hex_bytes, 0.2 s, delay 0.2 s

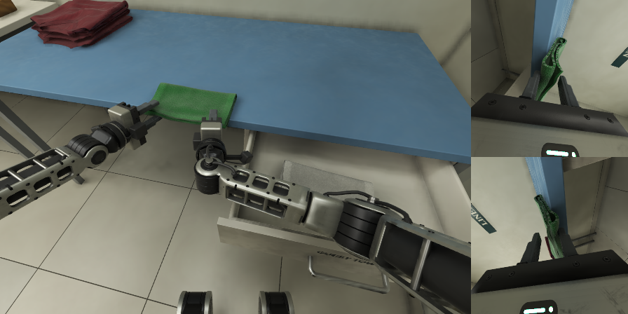R -60 404 445, -4 17 98, -4 98 -17, 36. L -231 403 485, 47 17 87, 5 -98 17, 36. Base. Head 0 52. Camera 1221, 0 79 62, 100 0 0

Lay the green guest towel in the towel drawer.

800800800800800800ACF8038067FE800800800ABE800800800800800
